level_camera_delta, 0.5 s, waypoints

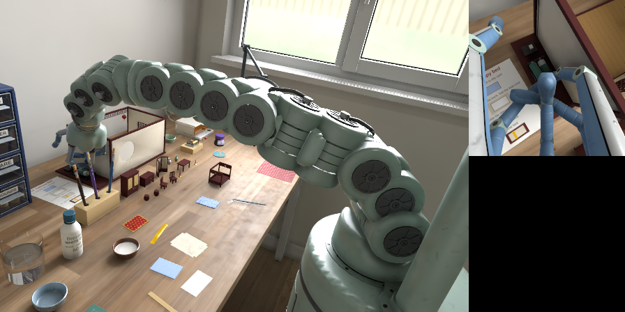R -367 465 829, -26 83 49, 91 38 -16, 104, tips 0 -100 191, 6 -2 191, -21 -28 140, 23 -32 116, -6 -2 191. Camera 523, 6 42 90, 99 -13 0

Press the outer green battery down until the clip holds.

R495514506500501500501t500500500i499500500m499499499r500500501l501500500
